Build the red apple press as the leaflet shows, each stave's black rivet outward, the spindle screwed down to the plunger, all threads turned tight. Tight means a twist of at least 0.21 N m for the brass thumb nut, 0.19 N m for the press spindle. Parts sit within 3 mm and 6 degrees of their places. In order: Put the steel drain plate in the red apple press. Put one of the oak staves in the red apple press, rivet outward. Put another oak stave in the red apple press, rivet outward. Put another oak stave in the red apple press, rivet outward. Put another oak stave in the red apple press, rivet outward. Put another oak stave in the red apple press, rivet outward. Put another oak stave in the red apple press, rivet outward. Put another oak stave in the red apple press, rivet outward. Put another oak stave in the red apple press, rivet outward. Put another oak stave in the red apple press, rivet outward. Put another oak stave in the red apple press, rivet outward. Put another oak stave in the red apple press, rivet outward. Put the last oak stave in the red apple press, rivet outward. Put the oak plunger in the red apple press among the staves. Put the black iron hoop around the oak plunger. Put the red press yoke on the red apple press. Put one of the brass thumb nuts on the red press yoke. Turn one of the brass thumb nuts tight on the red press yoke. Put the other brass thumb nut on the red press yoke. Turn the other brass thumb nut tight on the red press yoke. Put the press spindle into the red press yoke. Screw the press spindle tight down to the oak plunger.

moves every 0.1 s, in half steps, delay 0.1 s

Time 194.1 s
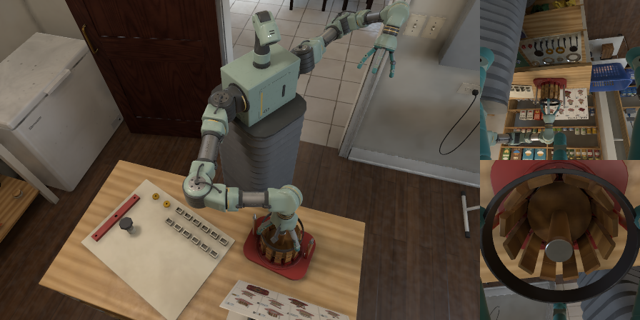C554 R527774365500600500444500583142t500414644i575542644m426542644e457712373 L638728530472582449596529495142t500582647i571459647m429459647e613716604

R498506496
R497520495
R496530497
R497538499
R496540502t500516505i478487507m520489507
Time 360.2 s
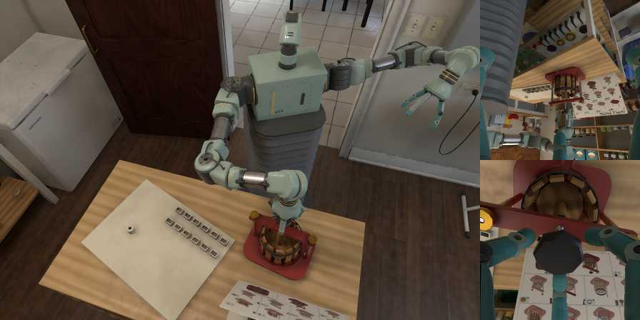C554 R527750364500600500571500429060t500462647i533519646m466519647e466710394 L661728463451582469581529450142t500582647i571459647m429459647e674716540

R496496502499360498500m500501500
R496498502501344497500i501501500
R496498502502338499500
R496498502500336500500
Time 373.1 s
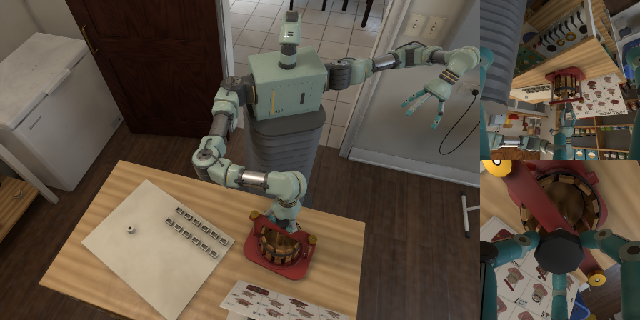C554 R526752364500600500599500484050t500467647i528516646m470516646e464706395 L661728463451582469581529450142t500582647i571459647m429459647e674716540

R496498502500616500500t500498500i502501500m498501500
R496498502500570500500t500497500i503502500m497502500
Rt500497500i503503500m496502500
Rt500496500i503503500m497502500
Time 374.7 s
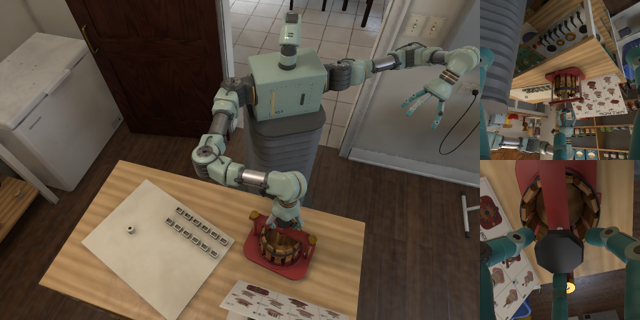C554 R527752364500600500584500554062t500461647i534520647m466519646e464703395 L661728463451582469581529450142t500582647i571459647m429459647e674717539

R496496502499334498500
R496498502501334497500
R496498502502334499500
R498498501500334500500
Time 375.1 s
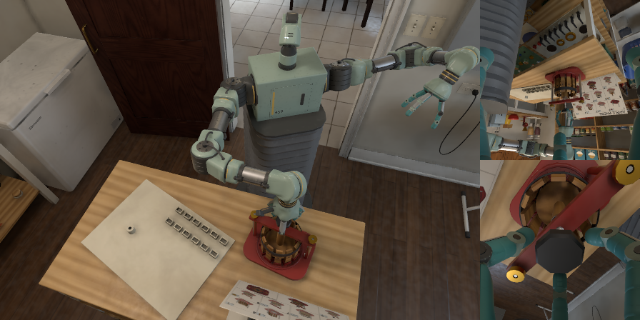C554 R526752364500600500511500599062t500461647i534520647m466519646e463697396 L661728463451582469581529450142t500582647i571459647m429459647e674717539

R499498503500334500500
R499496503499336498500
R497496504499334498500
R496496502500334500500
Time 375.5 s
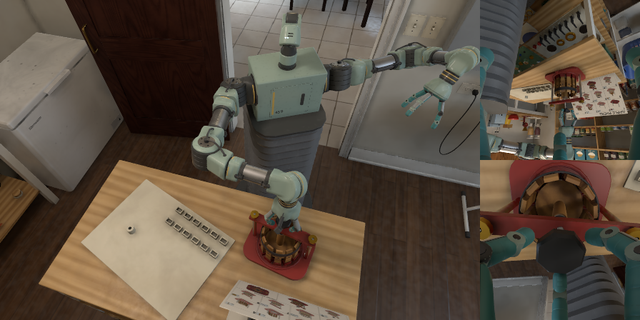C554 R527752364500600500430499572062t500461647i534520647m466519646e464693397 L661728463451582469581529450142t500582647i571459647m429459647e674717539

R496498502500334500500
R496498502500334500500
R496498502500334500500e504492500
R497498504502334499500
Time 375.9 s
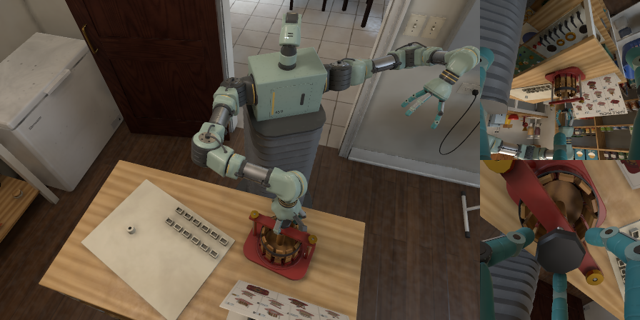C554 R527752364499600500400499491062t500461647i534520647m466519646e464689397 L661728463451582469581529450142t500582647i571459647m429459647e674717539

R496498502502334499500
R496498502502334499500
R496498502499334498500t500505500i496498500m503498500
R497496504499336498500t500506500i496497500m509495500
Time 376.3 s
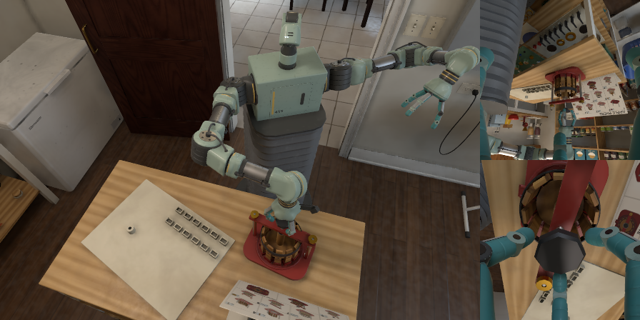C554 R526752364500600500444500417062t500461647i534520647m466519646e464688398 L661728463451582469581529450142t500582647i571459647m429459647e674717539

R497498504499344498500i496497500m504498500
R497498504500384500500t500506500i496497500m504498500
R498498501500430500500t500502499i498499499m502500499
Rt500507498i491495497m509495497
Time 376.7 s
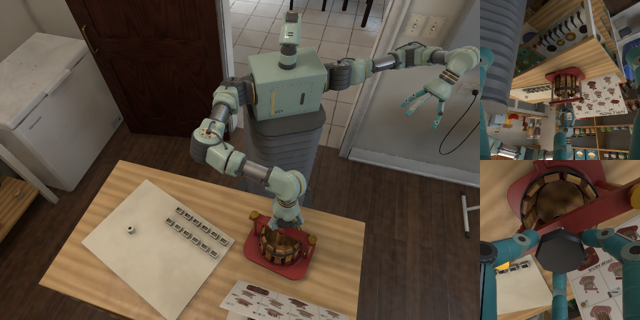C554 R526752364500600500516500401052t500467647i530517647m470517647e464686398 L661728463451582469581529450142t500582647i571459647m429459647e674717539

Rt500511496i485491494m517492494
Rt500515495i482489493m521490492
hold
R497496504500508500500
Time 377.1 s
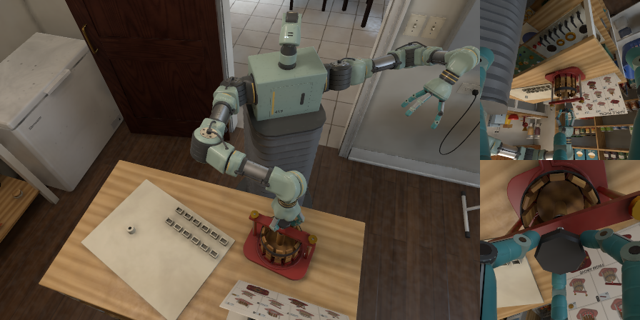C554 R526752364500600500524500403050t500467646i529516646m471515646e465685398 L661728463451582469581529450142t500582647i571459647m429459647e674717539

R499496503500550500500i482491494m519491493
R499496503500596500500
R499496503500636500500
R498498501500654500500
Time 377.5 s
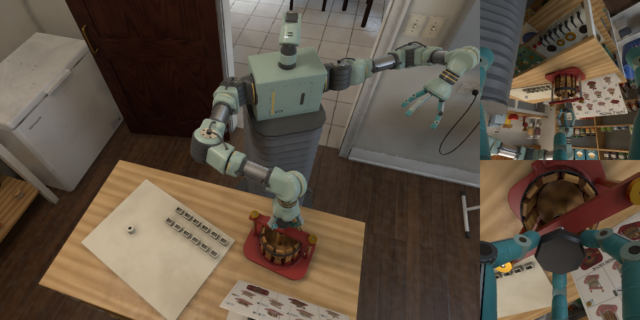C554 R526752364500600500496500400050t500468646i529516646m471516646e465686398 L661728463451582469581529450142t500582647i571459647m429459647e674717539

R498498501498662501500
R498498501498666501500
R496498502498666501500
R496498502500666500500
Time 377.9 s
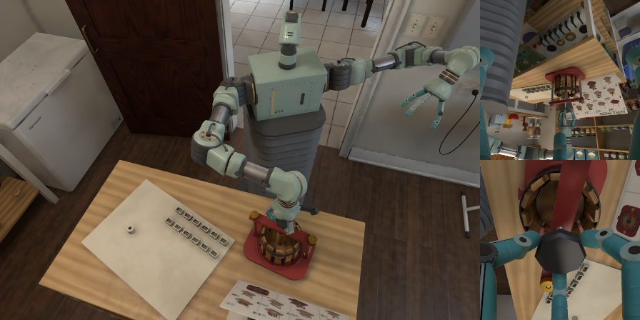C554 R527752364499600500422500437050t500468646i529516646m471516646e465688398 L661728463451582469581529450142t500582647i571459647m429459647e674717539

R496498502500666500500
R496498502500666500500e499528494
R496498502500666500500
R496498502500666500500
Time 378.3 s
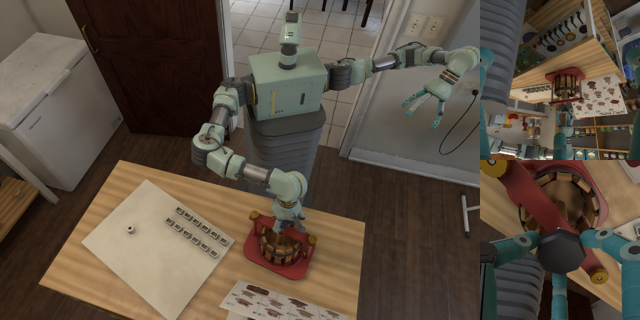C554 R527752364500600500402500520050t500468646i529516646m471516646e464690397 L661728463451582469581529450142t500582647i571459647m429459647e674717539

R496498502500666500500
R496498502500666500500
R497498504500666500500i481492493
R497498504500666500500
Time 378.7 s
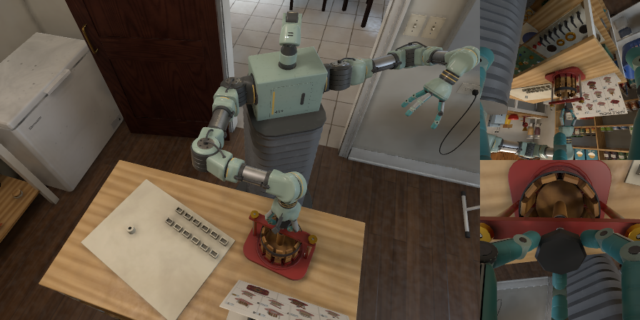C554 R527753364500600500453500588050t500468646i529516646m471516646e463695396 L661728463451582469581529450142t500582647i571459647m429459647e674717539

R497498504500666500500
R497498504500666500500
R497498504500666500500
R497498504500666500500
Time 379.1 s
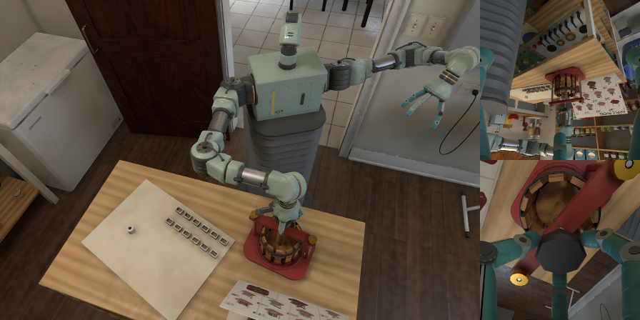C554 R526753364500600500539500592050t500468646i529516646m471516646e463698396 L661728463451582469581529450142t500582647i571459647m429459647e674717539

R497498504500666500500e506538495
R497498504500666500500
R497498504500666500500
R497498504500666500500t500510497i485494495m515492495
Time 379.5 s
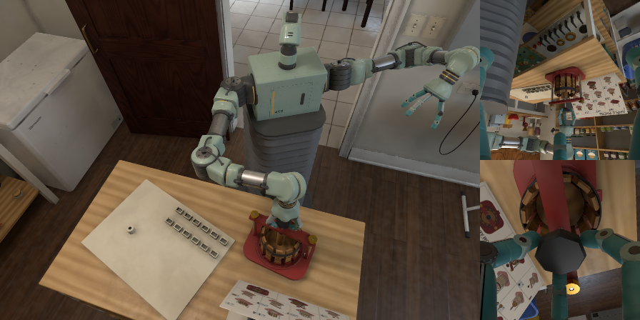C554 R526753364500600500596500529050t500468646i529517646m471516646e463703395 L661728463451582469581529450142t500582647i571459647m429459647e674717540

R499498503500666500500t500504499i495498499m505497499
R499498503500658500500t500499500i501500500m499500500
R499498503500618500500t500498500i502501500m498501500
Rt500497500i503502500m498502500
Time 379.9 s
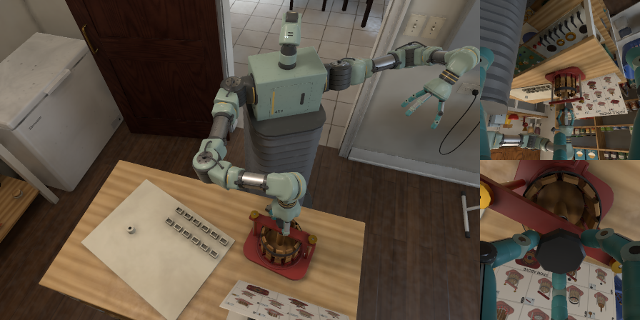C554 R526753364500600500584500446053t500466647i530517647m470516647e464709395 L661728463451582469581529450142t500582647i571459647m429459647e674716540

R496498502500530500500t500496500i503503500m497502500
R496498502i502502500
hold
Rt500499500m499501500
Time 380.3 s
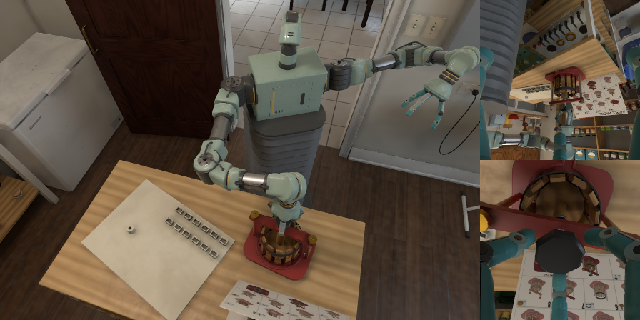C554 R527753364500600500571500430060t500462647i533519647m467518647e465710394 L661728463451582469581529450142t500582647i571459647m429459647e674716540

R496496502500492500500i501500500
R496496502500452500500
R496496502500404500500
R497498504500366500500
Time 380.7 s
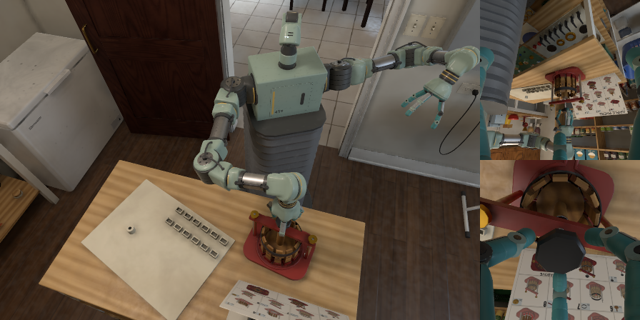C554 R526753364500600500578500438061t500462647i533519647m466519647e465710394 L661728463451582469581529450142t500582647i571459647m429459647e674716539

R497498504500348500500
R497498504500342500500
R496498502502338499500
R498496501502338499500e502472504
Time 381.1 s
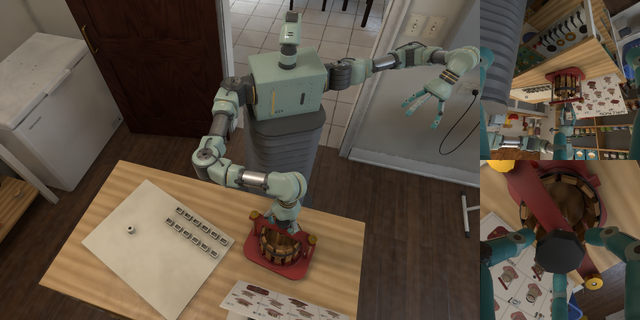C554 R526753364500600500599500512061t500462647i534519647m466519647e464705395 L661728463451582469581529450142t500582647i571459647m429459647e674716539

R498496501502338499500
R498498501499338498500
R497498504499338498500
R496498502499338498500
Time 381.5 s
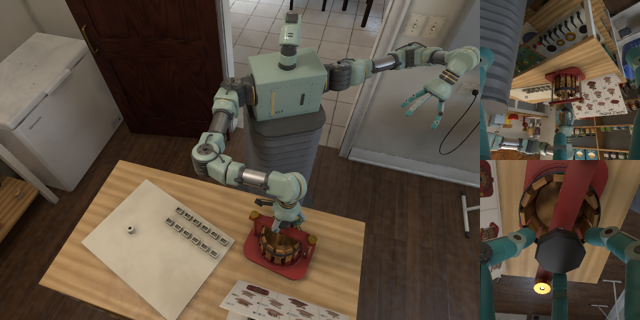C554 R527753364500600500555500584061t500462647i534519647m466519647e464700395 L661728463451582469581529450142t500582647i571459647m429459647e674717539

R496496502500338500500
R496496502500336500500
R497496504500336500500
R497498504500336500500
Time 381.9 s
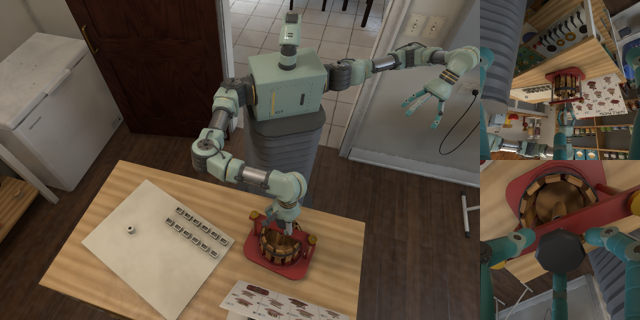C554 R526753364500600500472500596061t500462647i534519647m466519647e464696396 L661728463451582469581529450142t500582647i571459647m429459647e674717539

R497498504500338500500
R496498502500338500500
R496496502502338499500
R496498502502338499500
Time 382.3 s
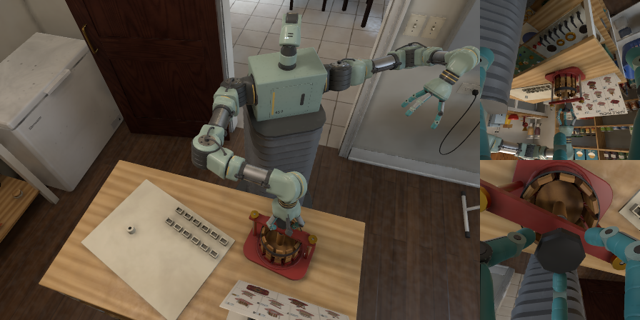C554 R526753364499600500409499541061t500462647i534519647m466519647e464692397 L661728463451582469581529450142t500582647i571459647m429459647e674717539

R498498501502338499500
R499498503499338498500
R498498501499336498500t500504500i496498500m504498500
R497498504499336498500t500505500
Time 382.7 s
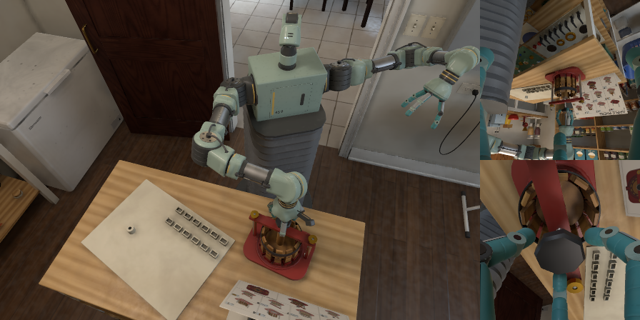C554 R527753364500600500410500457061t500462647i534519647m466519647e465689397 L661728463451582469581529450142t500582647i571459647m429459647e674717539

R496496502500344500500t500505500i496498500m505498500
R497498504500386500500t500505500i496498500m504498500
R496498502500432500500t500505500i496498500m501500500
Rt500504499i496498499m504498499
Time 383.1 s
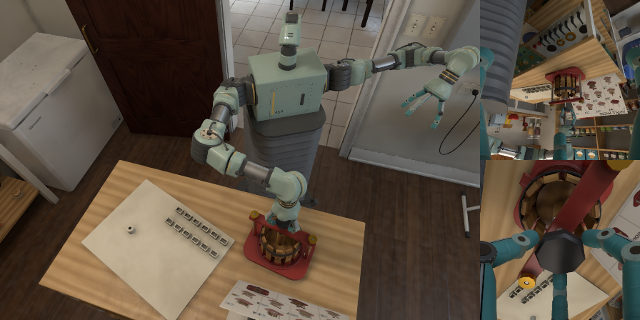C554 R527753364500600500464499407053t500466647i530518647m470517647e465686398 L661728463451582469581529450142t500582647i571459647m429459647e674717539

Rt500509497i490493496m512494496
Rt500514495i483489493m519490493
Rt500515495i483488493m519489493
R496496502500508500500t500517494i480487492m522488491
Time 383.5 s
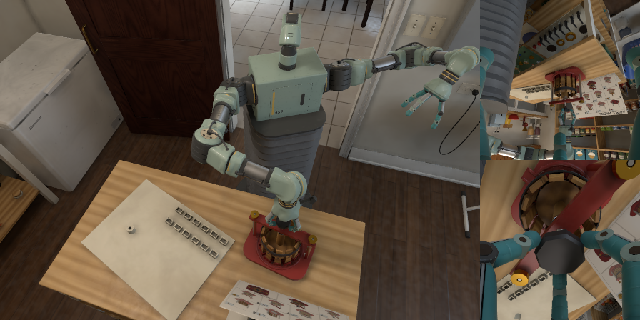C554 R527753364500600500472500404050t500468647i528517646m471516646e465686398 L661728463451582469581529450142t500582647i571459647m429459647e674717539

R496496502500546500500t500520492i476485489m525486489
R496496502500592500500i475485488m525486488e499518494
R498498501500628500500t500521492
R498498501500646500500
